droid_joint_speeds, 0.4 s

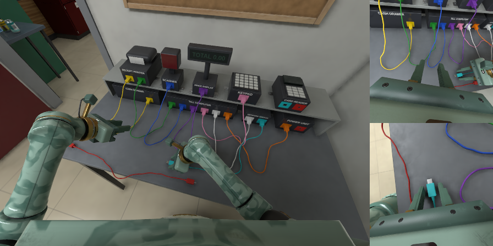R joints 13 2 -40 95 52 -91 -11, 358 55 17, 11 49 -87, 98 -21 1, 34. L joints 3 29 -1 132 71 -96 22, 430 232 198, 59 -37 -72, -53 -85 0, 33. Torso joints 400. Base. Head 0 53. Camera 120 0 628, 60 0 -80, 0 -100 0

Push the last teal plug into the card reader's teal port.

[-0.01, 0.00, 0.00, 0.00, -0.02, 0.01, 0.01, 1.00, 0.00, 0.00, 0.00, 0.00, 0.00, 0.00, 0.00, 0.70, 0.000, 0.000, 0.000, 0.000, 0.00, 0.00]
